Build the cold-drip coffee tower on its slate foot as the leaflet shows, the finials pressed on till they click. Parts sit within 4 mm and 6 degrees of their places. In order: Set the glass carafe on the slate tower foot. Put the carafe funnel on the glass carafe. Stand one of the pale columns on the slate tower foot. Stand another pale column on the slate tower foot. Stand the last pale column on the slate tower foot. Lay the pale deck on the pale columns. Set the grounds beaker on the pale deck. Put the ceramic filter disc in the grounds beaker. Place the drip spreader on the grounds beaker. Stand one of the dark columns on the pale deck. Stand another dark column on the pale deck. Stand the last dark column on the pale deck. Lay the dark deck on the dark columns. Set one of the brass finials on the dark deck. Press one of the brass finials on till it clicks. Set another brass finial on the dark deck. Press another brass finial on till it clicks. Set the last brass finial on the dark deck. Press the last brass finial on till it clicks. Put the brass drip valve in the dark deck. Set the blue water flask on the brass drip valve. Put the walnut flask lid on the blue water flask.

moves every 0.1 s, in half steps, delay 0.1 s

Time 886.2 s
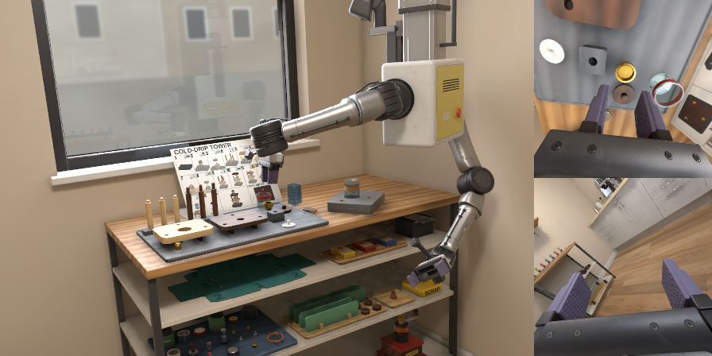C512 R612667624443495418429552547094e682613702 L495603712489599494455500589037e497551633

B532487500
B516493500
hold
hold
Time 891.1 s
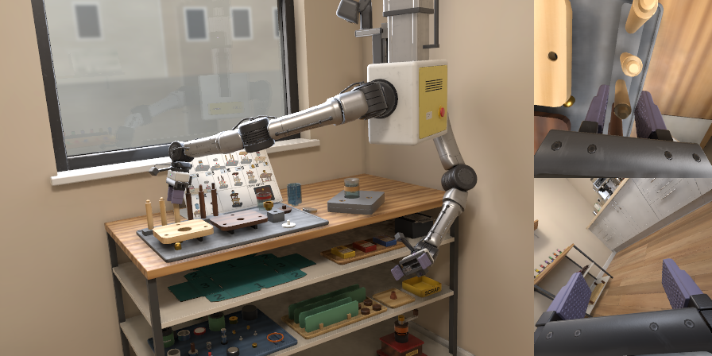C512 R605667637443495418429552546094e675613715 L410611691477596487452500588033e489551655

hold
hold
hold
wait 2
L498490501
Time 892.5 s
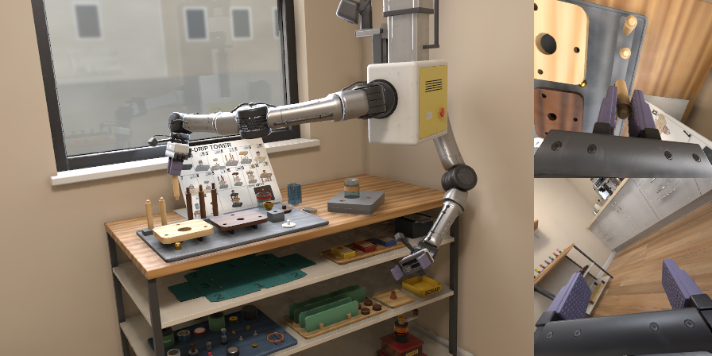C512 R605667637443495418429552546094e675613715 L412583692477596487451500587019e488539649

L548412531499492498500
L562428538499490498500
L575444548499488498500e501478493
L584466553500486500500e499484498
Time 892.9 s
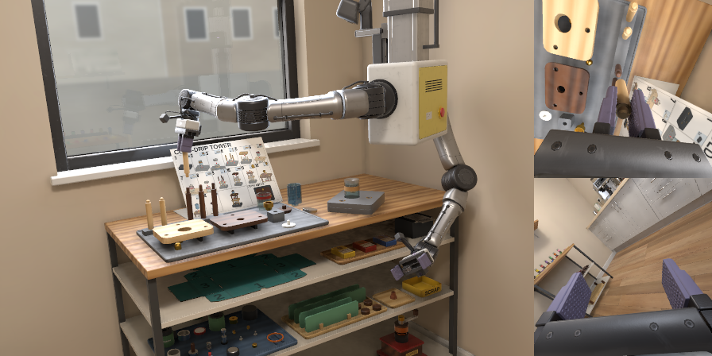C512 R605667637443495418429552546094e675613715 L423565699477596486446500584019e488532646

L583486551502486499500
L571500543501488497500
L558506538499490498500
L549508533499492498500
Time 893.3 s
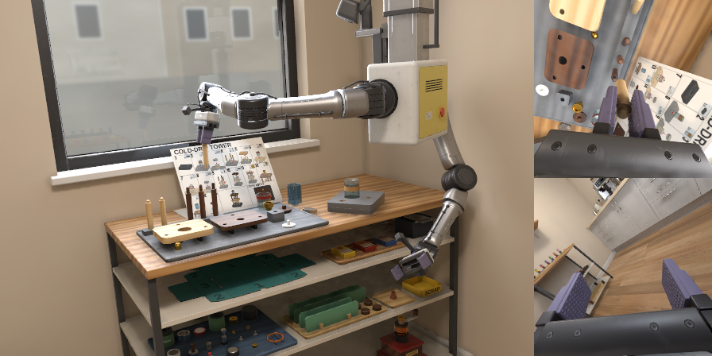C512 R605667637443495418429552546094e675613715 L440562709479596484438500579018e488531646

L550510531501492497500
L563514536502492499500
L578516540500490500500e497496514
L588516543500488500500e496476517
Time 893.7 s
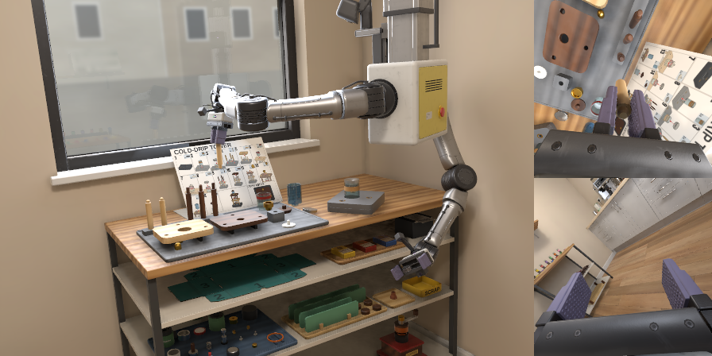C512 R605667637443495418429552546094e675613715 L455565718480596482433500574018e487532649

Re497496499 L595514544499486498500e497474523
L599516542499486498500e499480527
L601516537501488497500e497484529
L602514534501488497500e499476533
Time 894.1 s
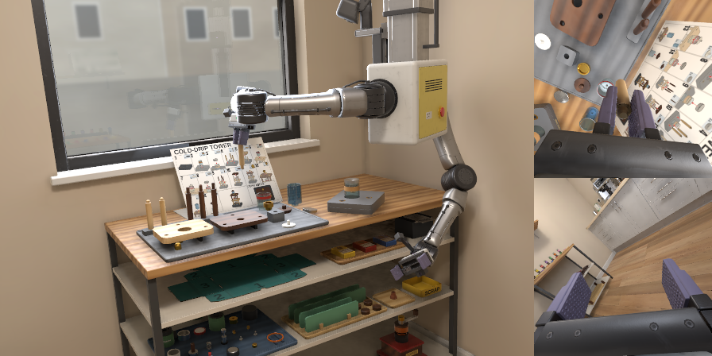C512 R605667637443495418429552546094e675613715 L473568726482596480426500568018e487528653

L602514534500486500500e499478542
L603516532500488500500e499492544
L605514531501488497500e501484548
L605516526499488498500e503480558
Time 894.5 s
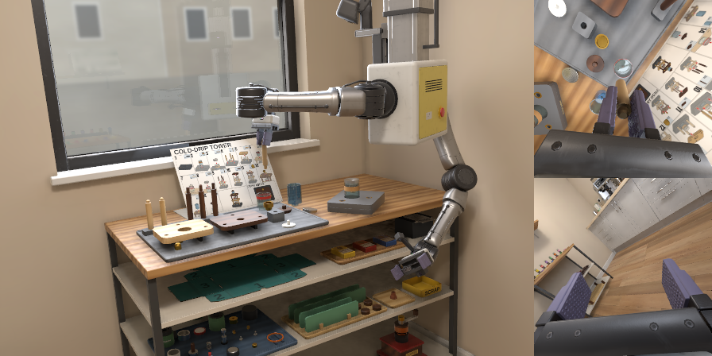C512 R605667637443495418429552546094e675613715 L495571733484596479420500561018e487525661

Re496494500 L605512526499488498500e505486561
L604516525501488497500
L606516524502488499500
L605512520500490500500
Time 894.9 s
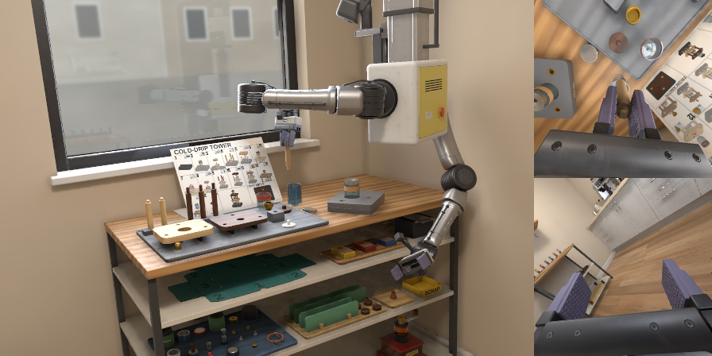C512 R605667637443495418429552546094e675613715 L518574738486597478415500553018e487523674

L599512518499490498500
L585510516499490498500
L573510512500492500500
L559508510500494500500
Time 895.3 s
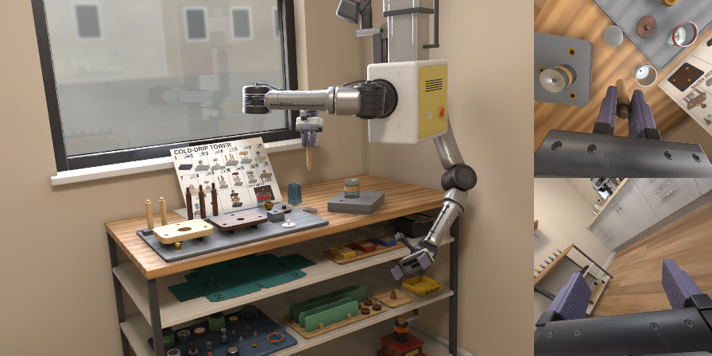C512 R605667637443495418429552546094e675613715 L538577742488597477412500547018e491525689

L554508509499494498500e516498543
L564510512501494497500e522502551
L577514512502492499500
L591522515500492500500
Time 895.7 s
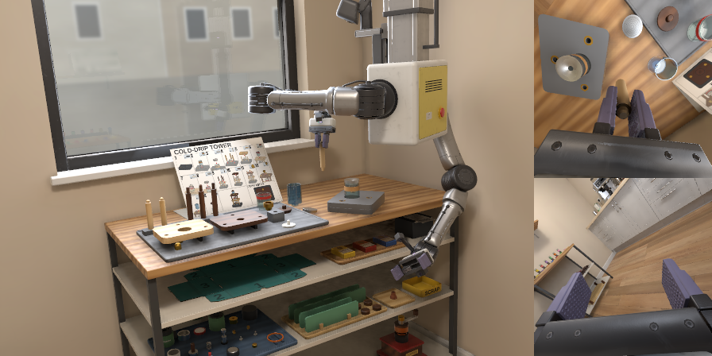C512 R605667637443495418429552546094e675613715 L552579744490597477409500542018e495526700

L598532514500490500500
L595546513500490500500
L584556514499492498500
L561562511499494498500
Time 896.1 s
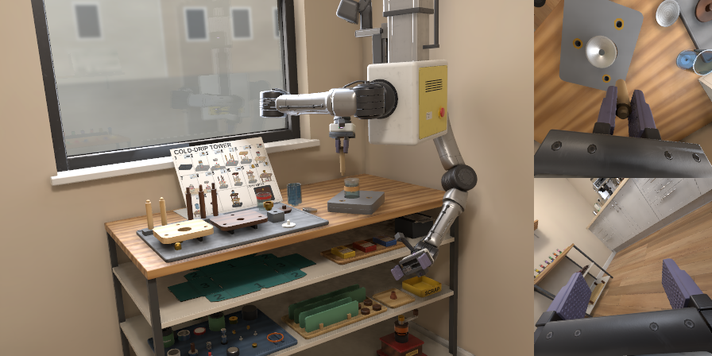C512 R605667637443495418429552546094e675613715 L572587747491597475407500536018e505531717

L537558506502496499500
L516544502
L504528500
L500514500
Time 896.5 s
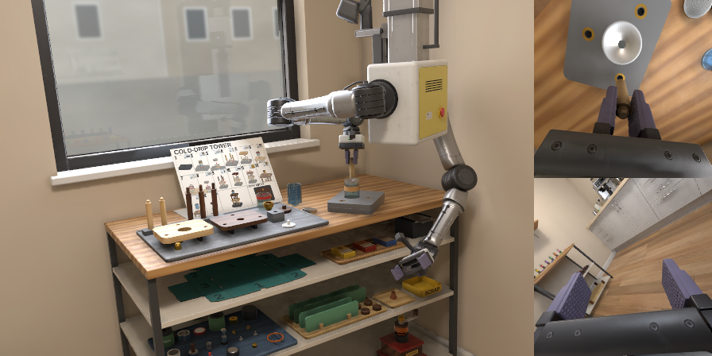C512 R605667637443495418429552546094e675613715 L580598748492597476406500534018e511540724

hold
L500500500
hold
L500500500
L500506500
L500514500498500501500
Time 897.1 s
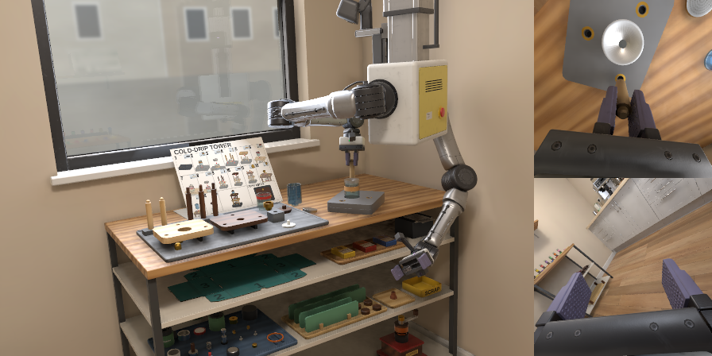C512 R605667637443495418429552546094e675613715 L580599748492597476406501534018e511542724

L501520502
L501524502
L502524499
L501522497
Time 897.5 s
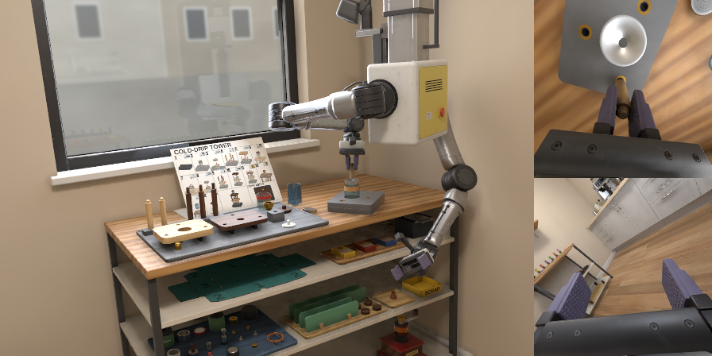C512 R605667637443495418429552546094e675613715 L580604748492596475406501534018e512544724

L500518500
L500514500
hold
L500502500
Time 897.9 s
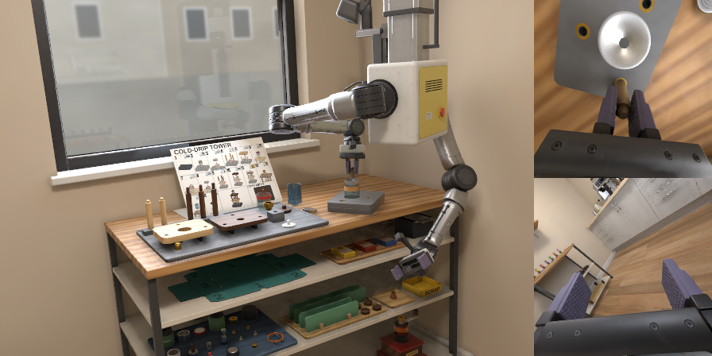C512 R605667637443495418429552546094e675613715 L580607748491596475406500534019e512546724

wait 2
L500502500499500503513
hold
L500502500500500500500
hold
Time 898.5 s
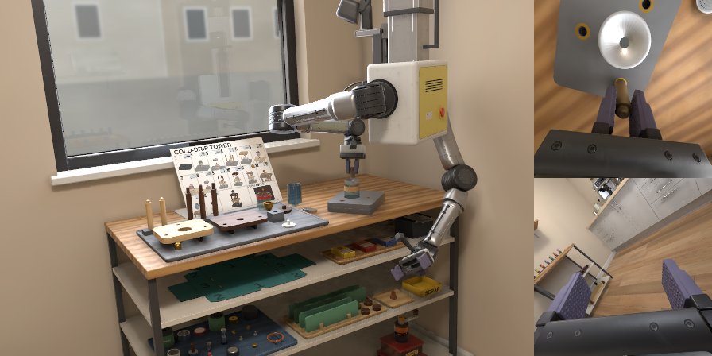C512 R605667637443495418429552546094e675613715 L580608748491596474406500534025e513546725

hold
hold
hold
hold
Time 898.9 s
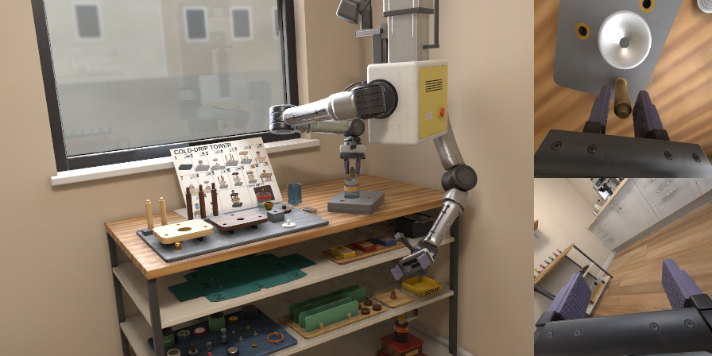C512 R605667637443495418429552546094e675613715 L580608748491596475406500534032e513547724

hold
hold
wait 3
L500490500
L500478500
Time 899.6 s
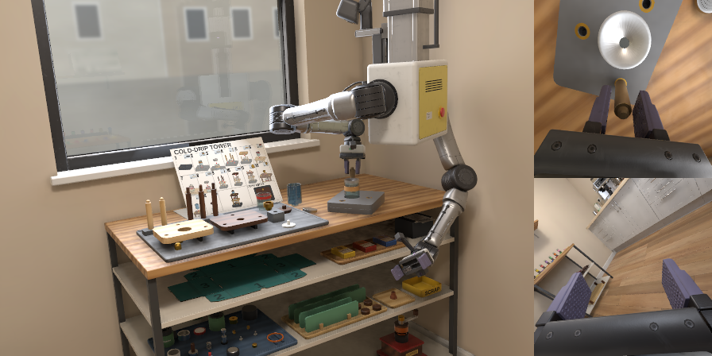C512 R605667637443495418429552546094e675613715 L580608748491596475406500534032e513547724

L498460501
L496444500500500500506
L480440493500504500500
L461448486498508501500
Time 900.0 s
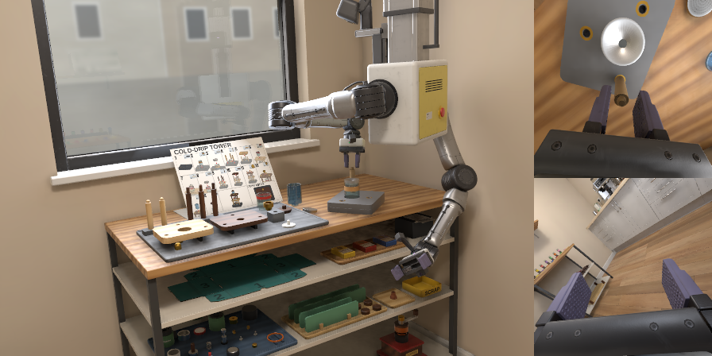C512 R605667637443495418429552546094e675613715 L580599748491596475406500534032e512542724

L435462476496512502500
L412474468496518502500
L401484462496520502500
L398492461496520502500e449472413
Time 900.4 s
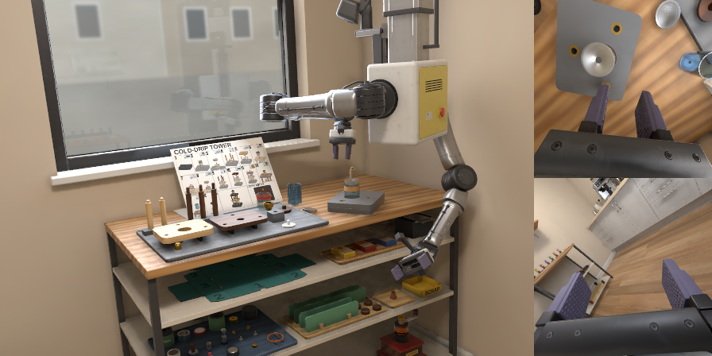C512 R605667637443495418429552546094e675613715 L567591744488596474409500542038e503534714

L396498462496520502500
L396500462495522504500
L396500462495522504500
L397500464497522503500
